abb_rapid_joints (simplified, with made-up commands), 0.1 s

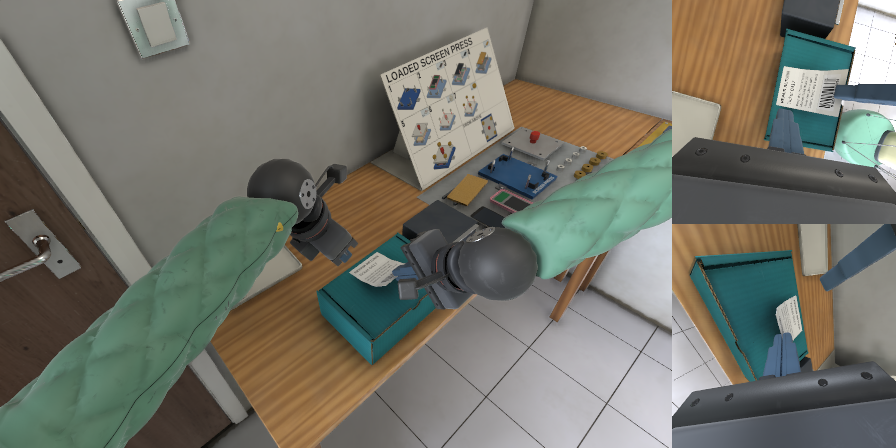R joints 122 30 -118 118 -119 58 -2, 787 -7 132, 69 14 -71, 69 14 71, 0. L joints 111 36 -104 92 -63 65 -29, 861 65 157, 9 -41 -91, -98 -19 -1, 0. Torso joints 460. Base. Camera 462 251 639, 67 -30 -68, -48 -87 -9
T_ROB_R: MoveAbsJ [122.0,30.5,-117.8,117.6,-118.8,58.4,-1.5], v10, fine, tool0;
T_ROB_R: g_MoveTo 0.0;
T_ROB_L: MoveAbsJ [110.8,35.8,-104.2,91.6,-62.8,64.8,-28.6], v10, fine, tool0;
T_ROB_L: g_MoveTo 0.0;
Set_torso [459.7];
Set_base [0.0,0.0,0.0];

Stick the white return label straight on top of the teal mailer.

T_ROB_R: MoveAbsJ [121.4,30.6,-118.1,118.8,-120.4,58.7,0.0], v100, fine, tool0;
T_ROB_R: g_MoveTo 2.4;
T_ROB_L: MoveAbsJ [110.2,34.2,-105.0,92.2,-64.4,62.5,-26.8], v200, fine, tool0;
T_ROB_L: g_MoveTo 1.3;
